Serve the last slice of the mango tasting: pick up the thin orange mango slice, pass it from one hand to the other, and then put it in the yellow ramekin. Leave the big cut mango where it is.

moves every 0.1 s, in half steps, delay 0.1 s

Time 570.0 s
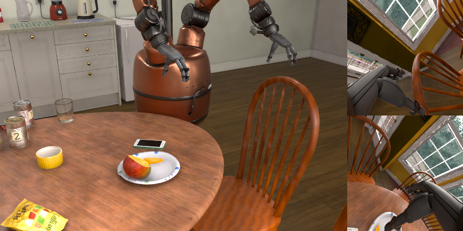C523 R500591561500600499581500441081t513490603i518589604m503590605r489590602e463492625 L607595613500600500419500559081t513510603i518411604m503411605r489410602e573507692

hold
Rm500499500
Ri498500500m500484499r500491501
Ri496500500m500463488r500464495
Ri496500500m501454468r502447472
Ri497500500m502466463r502458456
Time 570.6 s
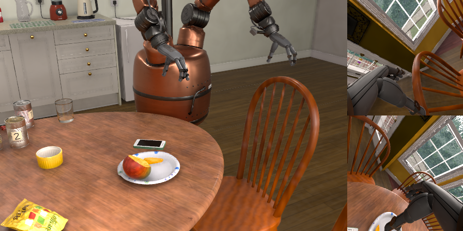C523 R500591561500600499581500441072t513490603i515589604m503561599r489564601e463492625 L607595613500600500419500559081t513510603i518411604m503411605r489410602e573507692

Rr502482465
Rr501497483
Rm500499494r500499494
Rm500500496r500500495
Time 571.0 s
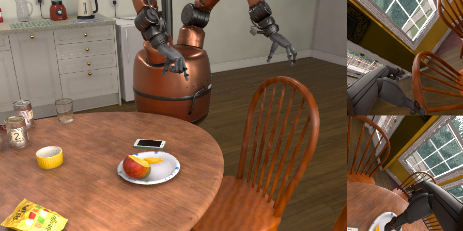C523 R500591561500600499581500441061t513489603i513589604m505536565r492533559e463492625 L607595613500600500419500559081t513510603i518411604m503411605r489410602e573507692

Lm500501500
Li498500500m500516499r500509501
Li496500500m500537488r500536496
Li496500500m501546468r502553473
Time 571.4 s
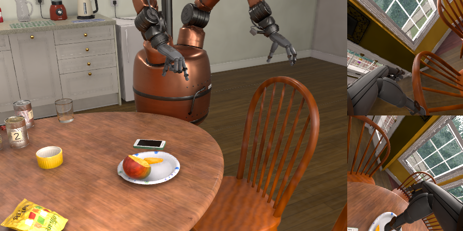C523 R500591561500600499581500441061t513489603i513589604m505537563r491534556e463492625 L607595613500600500419500559077t513510603i516411604m503430603r489425603e573507692

Li497500500m502534463r502543457
Lr502519463
hold
Lm500501495r500501494
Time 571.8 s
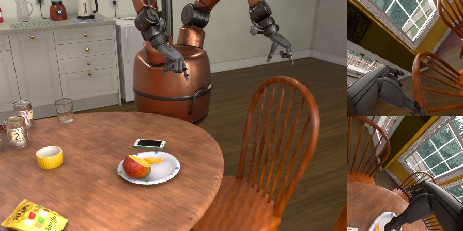C523 R500591561500600499581500441061t513489603i513589604m505537563r491534556e463492625 L607595613500600500419500559061t513511603i513411604m505463567r491467561e573507692

Rt500501500i500499500 Lm500500496r500500496
R495510497500504500500t500512501i500489501 Lr500499497
R487524488500508500500t500514501i500485501
R475548477502516499500t500514501i500485501
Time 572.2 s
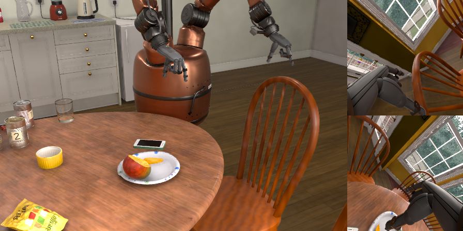C523 R499593560500600499580500440050t513496604i513581605m505537563r491534556e464492625 L607595613500600500419500559061t513511603i513411604m505463563r491466556e573507692

R464570468502522496500t500512500i500487500
R457584463500528497500t500506500i500494500
R456590462502530499500t501519498i501482498m500500498r500500498
R459590462503530497500t500504500i500498500m500500499r500501500
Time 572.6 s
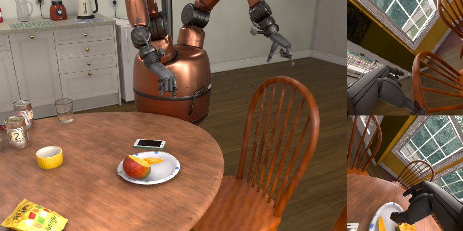C523 R490611552502600501566499425025t513513604i513564605m505537562r491534555e461502610 L607595613500600500419500559061t513511603i513411604m505463563r491466556e573508692

R459592462500530497500t500504500i500496500r500500501
R460594463500530497500t499495500i499506500m500500501r500500501
R461592465500530497500
R464592468500530497500i500504500
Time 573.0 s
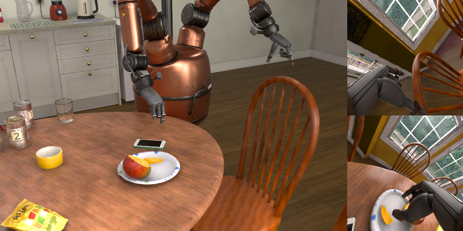C523 R481631544504600501548499412024t513514604i513564605m505537562r491534556e461517596 L607595613500600500419500559061t513511603i513411604m505463563r491466556e573508692

R466594471502528499500t500499500
R473590476502526499500
R481576482502524499500
R489556491499518498500
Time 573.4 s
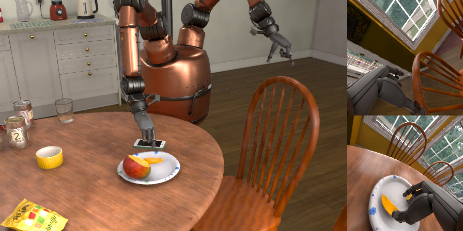C523 R475650539506600502530500405026t512513604i513566605m505537562r491534556e463533587 L607595613500600500419500559061t513511603i513411604m505463563r491466556e573508692

R495538497500512500500
R497522500500506500500
hold
hold
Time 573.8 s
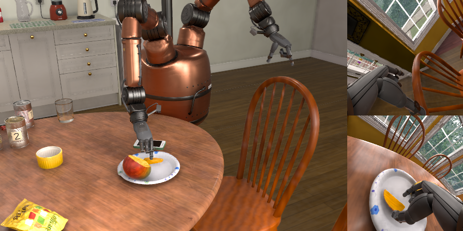C523 R475656539506600501525500403026t512513604i513566605m505537562r491534556e465538585 L607595613500600500419500559061t513511603i513411604m505463563r491466556e573508692

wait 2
Rt500501500i500499500
R500502500t500505500i500496500
R499506498t501518497i501483497m500500498r500500498
R499510498t500507499i500493499m500500499r500500499
R499510498t502518496i502483496m500500498r500500498
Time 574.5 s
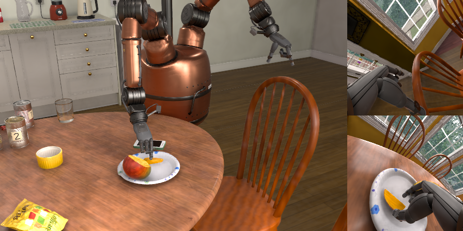C523 R475656538506600501525500403016t513519604i513559605m505537562r491534555e465539584 L607595613500600500419500559061t513511603i513411604m505463563r491466556e573508692

R499510498t499492502i499508502m500500501r500500501
R497510500t499490502
R497510500
R499510498m500500501
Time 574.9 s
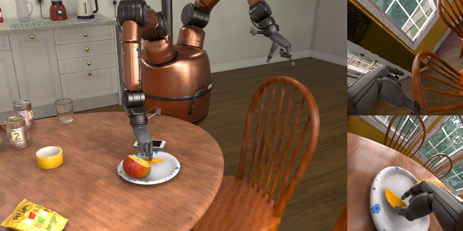C523 R474659538506600501525500403013t513521604i513558605m505537561r492534555e465541584 L607595613500600500419500559061t513511603i513411604m505463563r491466556e573508692

R500510500i500501500
R500510500
R500510500
R498512501
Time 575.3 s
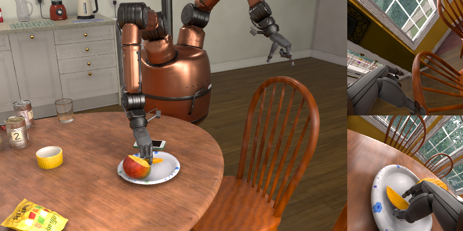C523 R474661538506600501525500403021t512516605i513562606m505537562r491534555e465544583 L607595613500600500419500559061t513511603i513411604m505463563r491466556e573508692

R498512501500502500500
R500498503500500500500
hold
R500500500500500500500
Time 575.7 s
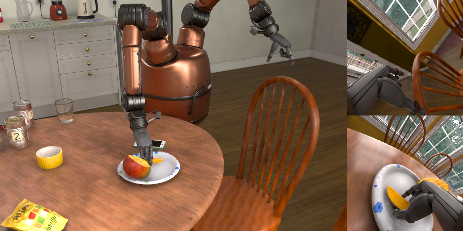C523 R474661538506600501525499403021t512516604i513562606m505537562r491534555e465544583 L607595613500600500419500559061t513511603i513411604m505463563r491466556e573508692

R500500500
hold
hold
Rt501506500i500495500 L492502497501500502500t500491501i500508501
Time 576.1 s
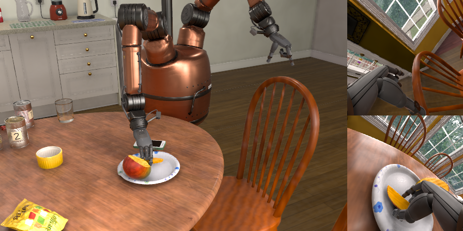C523 R474662538506600501525499403021t512516604i513562606m505537562r491534555e465544583 L607595613500600500419500559061t513511603i513411604m505463563r491466556e573508692

R500500500i500495500 L481506493501500504500t500488501i500511501
R500502500i500494500 L466510485502500509500t500486501i500514501
Rt500504500i500494500 L453512480503500513500t500488500i500513500
Rt500505500i500493500 L445516477505498514500t500488500i500513500
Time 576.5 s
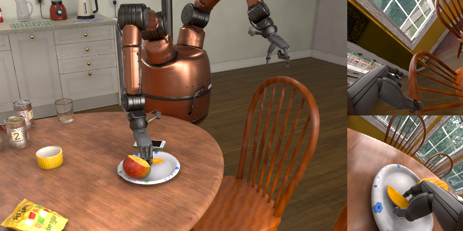C523 R474662538506600501525499403014t513521605i513559606m505537562r491534555e465544583 L602596611495600502419495559040t513497605i513425605m505463563r491466556e573509690

Ri500492500 L438520472505498517500t500497500i500504500
R498504501t500506499i501490499 L435520472505500517500t500498500i500501500m500500499r500500499
Rt500504499i501492498 L435520472506500516500t500497500i500504500m500500499
Rt500505499i501492498m500500499r500500499 L434520473506498516500m501500500
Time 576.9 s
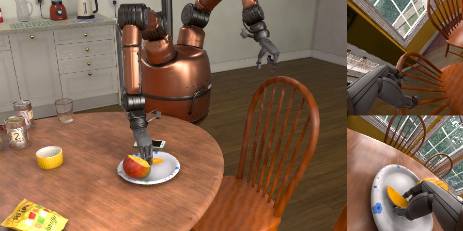C523 R474661537506600500525499403013t513521605i512556607m505537562r491534555e465544583 L588601605483598505420483558030t513490605i513433605m505463562r491466555e572513684

L435520475505498517500t500496500m500500501
Rt500506499m500500498 L437520473505500517500t500499500i500501500r500500501
Rr500500499 L437520473505500517500t500499500i500502500m500500499r501500500
R498500501 L435522475505498517500t500497500i500501500m500500499
